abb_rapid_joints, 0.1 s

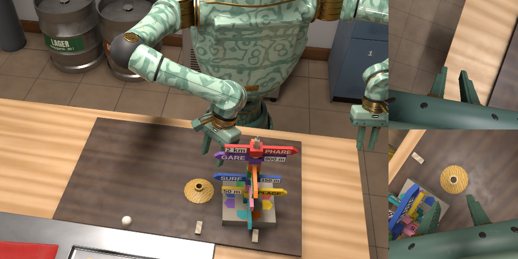R joints 114 33 -112 109 -126 99 -83, 499 -178 927, 16 -21 -96, -79 -61 0, 50. L joints 108 65 -107 122 93 -79 76, 492 280 916, 34 -5 -94, -14 -99 0, 24. Torso joints 273. Base. Camera 1270 -294 1890, -67 6 -74, 9 100 -1
T_ROB_R: MoveAbsJ [114.1,33.1,-111.6,108.8,-126.3,99.3,-83.1], vmax, fine, tool0;
T_ROB_R: g_MoveTo 49.8;
T_ROB_L: MoveAbsJ [107.8,64.7,-106.9,122.2,93.2,-79.3,76.2], vmax, fine, tool0;
T_ROB_L: g_MoveTo 23.8;
Set_torso [273.5];
Set_base [0.0,0.0,0.0];

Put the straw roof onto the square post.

T_ROB_R: MoveAbsJ [111.3,35.8,-116.0,108.9,-132.4,92.2,-88.4], vmax, fine, tool0;
Set_base [-0.1,0.0,0.0];
